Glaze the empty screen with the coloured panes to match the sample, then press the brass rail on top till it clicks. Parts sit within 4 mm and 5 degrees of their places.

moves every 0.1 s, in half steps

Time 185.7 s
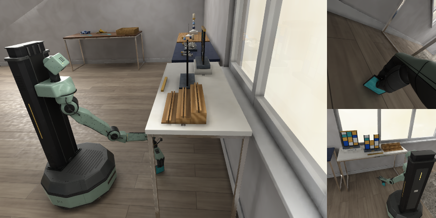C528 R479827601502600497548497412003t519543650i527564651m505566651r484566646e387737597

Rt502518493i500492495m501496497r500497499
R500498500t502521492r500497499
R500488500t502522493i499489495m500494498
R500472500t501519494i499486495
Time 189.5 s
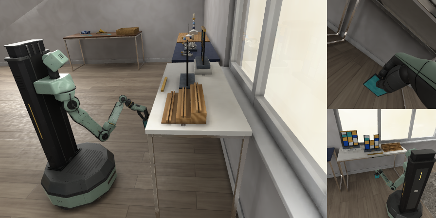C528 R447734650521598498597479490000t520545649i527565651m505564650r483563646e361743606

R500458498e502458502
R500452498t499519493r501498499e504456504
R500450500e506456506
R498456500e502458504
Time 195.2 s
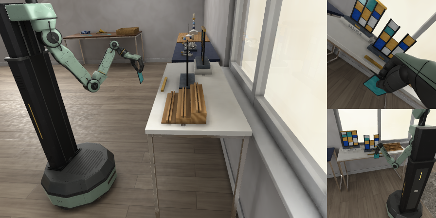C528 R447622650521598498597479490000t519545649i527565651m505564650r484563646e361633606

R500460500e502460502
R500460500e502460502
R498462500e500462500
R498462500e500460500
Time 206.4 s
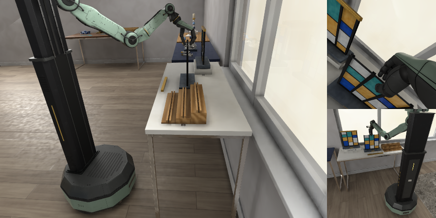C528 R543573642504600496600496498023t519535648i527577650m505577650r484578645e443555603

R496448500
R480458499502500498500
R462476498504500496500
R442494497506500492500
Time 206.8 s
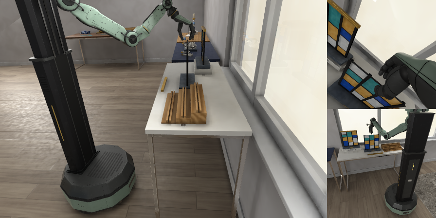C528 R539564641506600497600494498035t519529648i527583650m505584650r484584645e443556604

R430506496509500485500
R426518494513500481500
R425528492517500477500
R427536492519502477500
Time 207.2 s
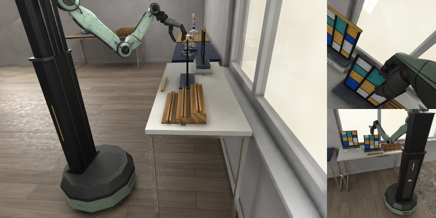C528 R524566641520598507598480496035t519529648i527583650m505584650r484584645e427573598

R431544492519502477500
R438550493519502477500
R440564495519502481500
R444580495517504483500
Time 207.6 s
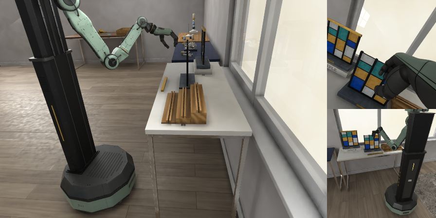C528 R512575640535592519594466491035t519529648i527583650m505584650r484584645e405588587

R452592495510504491500
R462598496502504504500
R472600497497504516500
R482598499491504526500
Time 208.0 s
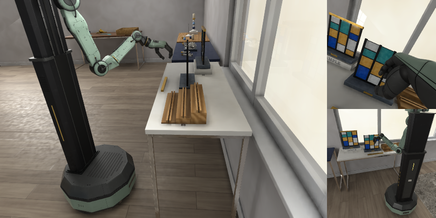C528 R501597639537590522593466486035t519529648i527583650m505584650r484584645e391594578

R488594501490502533500
R490590501488502535500
R490590501488502533500
R492588500489500529500
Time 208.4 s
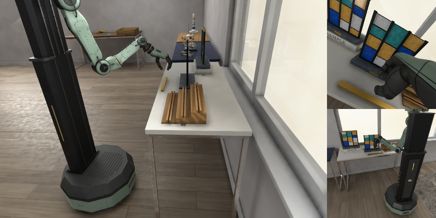C528 R498616639516598514598486487035t519529648i527583650m505584650r484584645e395593581

R492582500491500522500
R496568502495500514500
R496548502498500508500
R498528500
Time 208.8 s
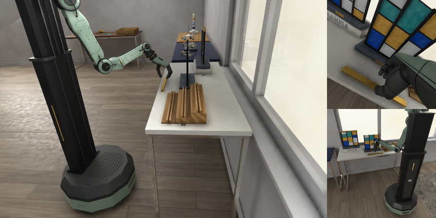C528 R496634639501600509599500487035t519529648i527583650m505584650r484584645e397592582

R500514500
hold
hold
hold
hold
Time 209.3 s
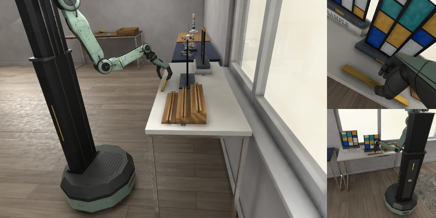C528 R496636639501600509599500487035t519529648i527583650m505584650r484584645e397592582

R500510496
R502522494500498500500
R502536496
R502542498t500501500i500499500m500498500r500499500
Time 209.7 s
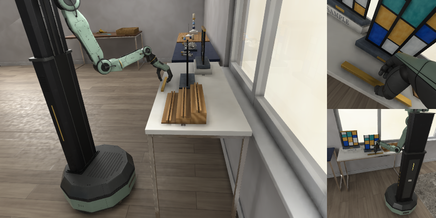C528 R496642638501600509599500488035t519529648i527583650m505584650r484584645e397592581

R500536498t500505500i500496500m500495500r500496500
R500522500i500496500r500496500
R500510500i500496500m500495500r500496500
Rt500503500i500496500m500495500r500496500
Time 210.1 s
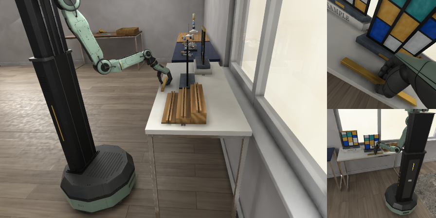C528 R496646638501600509599500488025t520534648i527578650m505578650r484579645e396592581

Rt500503500i500496500m500495500r500496500
Rt500503500i500495500m500495500r500496500
Rt500498500i500495500m500495500r500496500
Rt500498500i500495500m500495500r500496500
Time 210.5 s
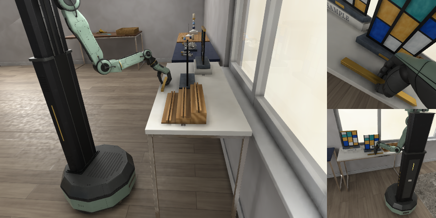C528 R496646638501600509599500488019t519534649i527573650m505572650r484574645e396592581

Ri500495500m500500499r500496500
Ri500495500r500496500
Rt500502500i500499500m500498500r500495500
Rt501508499i500497499m501496500r500494500
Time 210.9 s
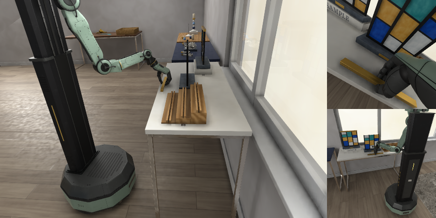C528 R497646638501600509599500488019t519532649i527569650m505571650r484569646e396592581

Rt501514497i500495498m501495499r500499500
Rt501517495i500493497m500496498r500498499
Rm500496498r500497499
Rt501517496i500491497m500494498r500497499
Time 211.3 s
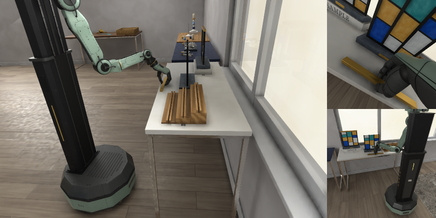C528 R496646638501600509599500488015t520535648i527570650m505569650r484569646e396592581

Rt501516496
hold
Ri499491497m500495498
R500498500
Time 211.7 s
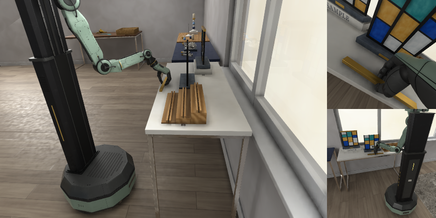C528 R496646638501600509599500488015t520535649i527569650m505569650r484568645e396592581

R500488500
R500472500
R502444500500500496500
R502420500502500492500
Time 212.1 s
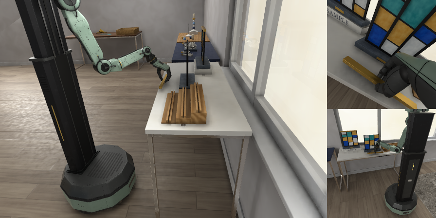C528 R497640638502600509599499488015t520535649i527569650m505569650r484568645e396592581

R502406502507502484500
R504402502511502473500
R504404502512500467500
R502408500512500467500t499517496
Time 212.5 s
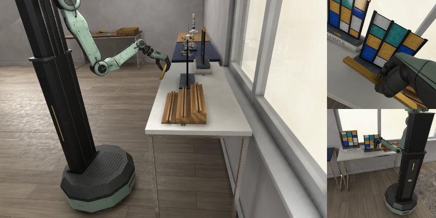C528 R499616639523596517597479486015t520535649i527569650m505569650r484568645e392594578

R508406500512500469500
R514404501511498471500
R524402503507498478500
R536404502503498486500
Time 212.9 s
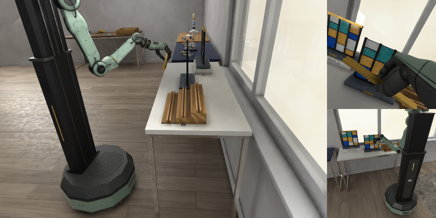C528 R503594639541588524591462485015t520535649i527570650m505569650r484568645e390594577

R548406503498498496500
R558412503492498504500
R566420505487498511500
R570426504485500515500
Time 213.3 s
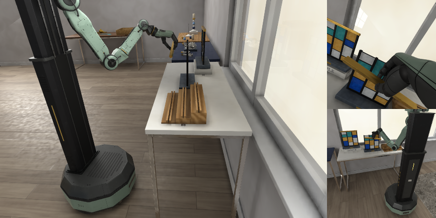C528 R516576640536591518593465489015t520535649i527569650m505569650r484568645e407587587

R576432504485500515500
R580436502485500513500
R578444502487500511500
R572452502490502509500
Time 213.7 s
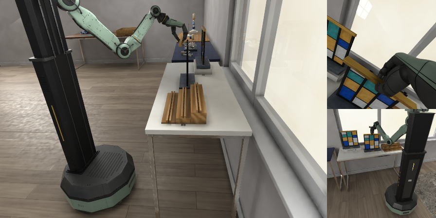C528 R533564640527596508596474492015t520535649i527570650m505569650r484568645e429572598

R558470501
R542490500498500500500
R524506499
R508514500t498516495r501498499
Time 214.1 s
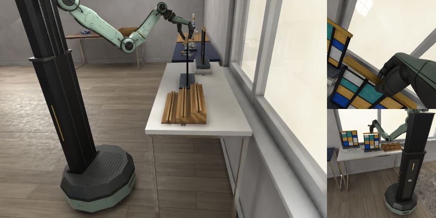C528 R542562640525597506597475492015t520535649i527570650m505569650r484568645e437564600

R500514500
hold
hold
hold
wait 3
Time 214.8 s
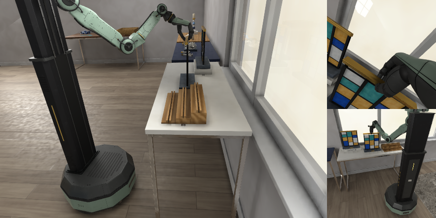C528 R542564640526596506596475492015t520535649i527569650m505569650r484568645e436565599

hold
hold
R498502500498496504500
R498506502498494506500
R498508500498496504500
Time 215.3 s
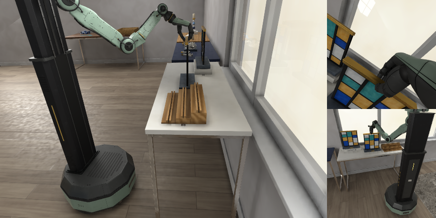C528 R541565641523597506597477495015t520535649i527569650m505569650r484568645e436565599

R498510500
R498510500
R500506500
R502502500
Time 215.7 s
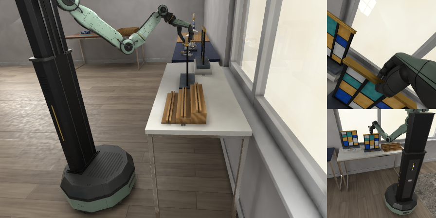C528 R541567641523597506597478495015t520535649i527569650m505569650r484568645e436565599

R506500500
R506500498
R506498498
R504498500500500502500
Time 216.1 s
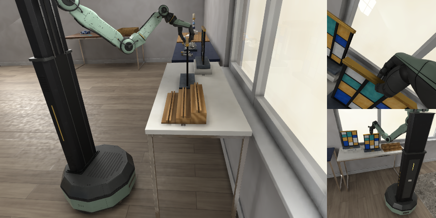C528 R542567641522597506597478495015t519534649i527569650m505568650r484568645e436565599

R504498500500500506500
R506500498501500512500
R508502498501500518500
R508500496503500520500
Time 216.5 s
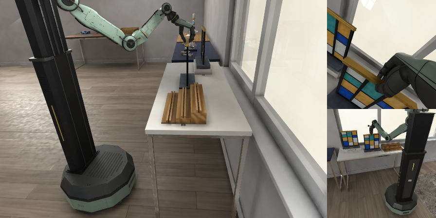C528 R543568641514599506599487495015t519534649i527569650m505568650r484568645e440561599

R508498494503500520500m501496499
R506498494503498516500
R504500496503498512500
R502502498502500508500
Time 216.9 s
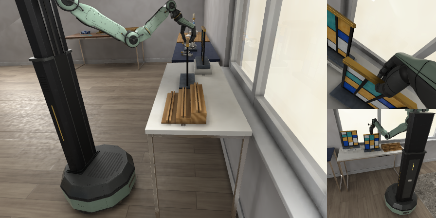C528 R543568640500600508600500496015t519535649i527569650m505569650r484568645e446555599

R500504500502500504500
R498504500502500502500
R498502500
hold
hold
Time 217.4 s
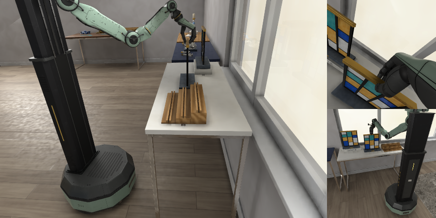C528 R543569640499600509600501495015t519535649i527569650m505569650r484568645e446555599

R500500500t500528491i500485495m500493497r500497499
Rt503541482i499477490m501489494r500495498
R502506500t503544480i499476489m501488494
R502510498t504545480i500474489m501486494
R500516498
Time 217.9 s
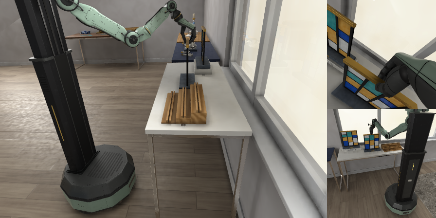C528 R543569640500600510600501496014t519536649i524569650m506568650r484567645e446555599

R502522498i502474488
R502528498t504545479
R500534498
R500538498t506545479m500487493
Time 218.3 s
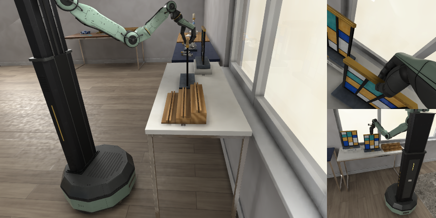C528 R543569640501599510600500496013t519536648i524568650m506568650r484567645e446555598

R502542498
hold
R502540498
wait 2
R502532498
R502524498
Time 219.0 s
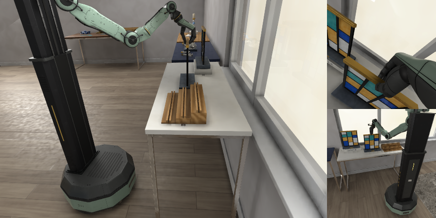C528 R543570640500599510600500496013t519535648i524568650m504567649r484566644e446555598

R502514498
R500504498
R500498496
R500494496
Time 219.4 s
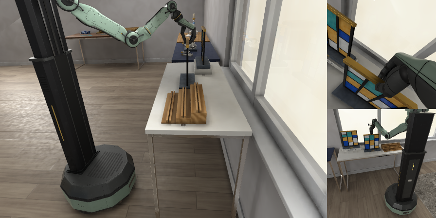C528 R543569640499600510600501496013t519535648i524568650m504567649r484567645e446555599

hold
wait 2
R500496496
R500500498t504535488i502480492m502490496
Rt501513497i501493498m501497499r500499500
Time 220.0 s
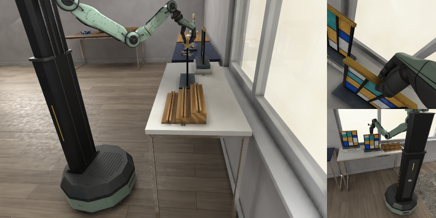C528 R543569640499600510600501496014t519535649i524568650m504567649r484567645e446555599

Rt500500499i499500500m499500500r500501500
Rt500500499i499500500m499500500
R500502498t500500499i499501499m500501499r500501500
Rr500502500
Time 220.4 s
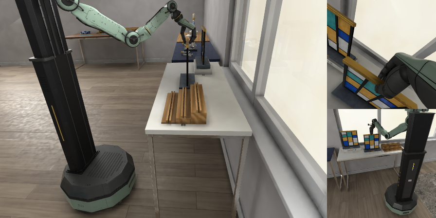C528 R543569640499600510600501496018t520532648i523570650m504569649r484568645e446555599

Rt500499500i500503500m500503500r500503500
Rt500496500i501509500m500510500r500509500
Ri502509500m500510500r500510500
Rt500499500i503506500m501507500r500508500
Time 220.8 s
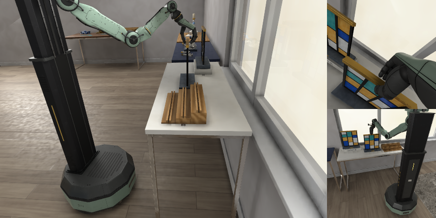C528 R543570640499600510600501495031t519529648i525579649m504579649r484578645e446555599

Rt500502500
Rt500503500
Rt500503500
hold
Ri501500500
R500498500t500497500i501503500m500503500r500504500
R500488500500500496500t500496500i500504500m500504500
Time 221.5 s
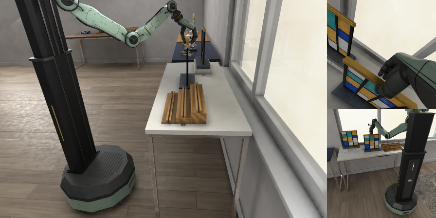C528 R543569640499600510600501496030t520531648i527580650m505581649r484581645e446555599

R498476498498500492500
R494458496497500490500t500499500
R490442495499502490500
R477444481498502494500
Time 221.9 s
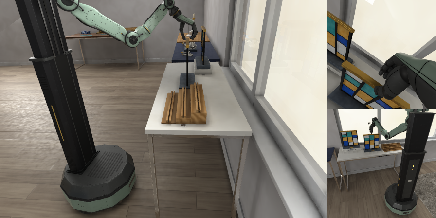C528 R543561639506599509600494495036t519528648i527583650m505584649r484584645e446555600

R460458464498502496500
R445482447496504498500
R435502437494504500500
R429520436496506500500
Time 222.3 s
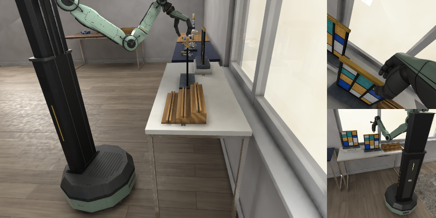C528 R532555629509599506599491493036t519528648i527583650m505584649r484584645e441562596

R431534436498506500500
R437546441500506494500
R443552447503506486500
R452552456507506478500
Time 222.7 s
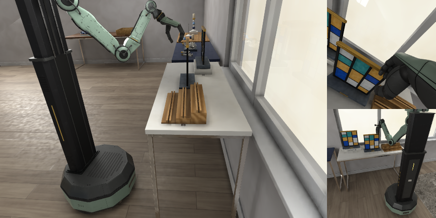C528 R518564616516599506598485488036t519528648i527583650m505584649r484584645e427577588

R458550464509506474500
R462550470509504474500
R466550472507502474500
R469550474507502476500
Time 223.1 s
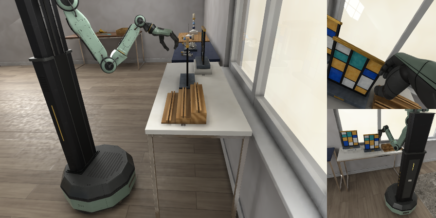C528 R511574609536593512593466484036t519528648i527583650m505584649r484584645e404591577

R471548473507502480500
R475540477505502486500
R483528483
R491516490500500498500
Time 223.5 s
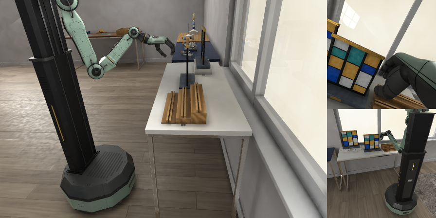C528 R505583604546588515588457481036t519528648i527583650m505584649r484584645e387596569

R498508496
hold
hold
hold
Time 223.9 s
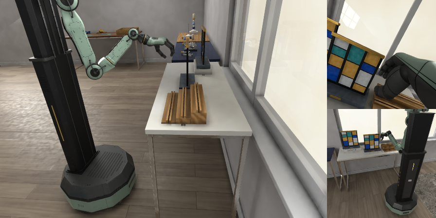C528 R505584604546587514588456481036t519528648i527583650m505584649r484584645e386596569

hold
hold
hold
hold
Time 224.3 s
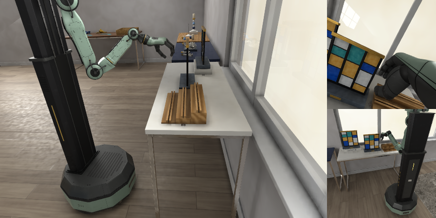C528 R505584604546587514588456481036t519528648i527583650m505584649r484584645e386596569

hold
hold
hold
hold
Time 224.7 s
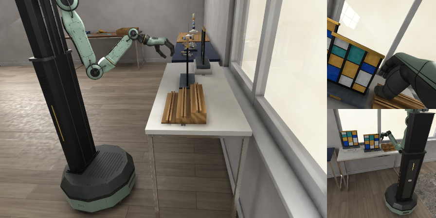C528 R505584604546587514588456481036t519528648i527583650m505584649r484584645e386596569

done
